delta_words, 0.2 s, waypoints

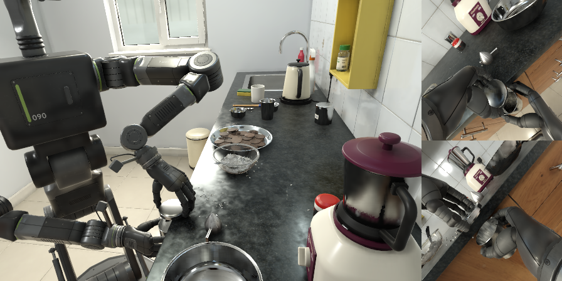R -146 557 608, 84 9 54, 54 0 -84, 68, tips 15 6 124, 21 88 125, 4 89 125, -12 90 121, -28 89 109. L -137 483 603, -1 100 -1, -92 -1 38, 72, tips 15 -2 124, 22 -89 125, 4 -89 125, -13 -82 121, -28 -84 109. Camera 1410, -3 42 91, 100 6 0

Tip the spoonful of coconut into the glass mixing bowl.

R right 0 close 15t502522499i500488500m500494499r501495500l500500500 L left 20 away 3 tipaway 0 close 15t501469498i499518499m500509499r500503499
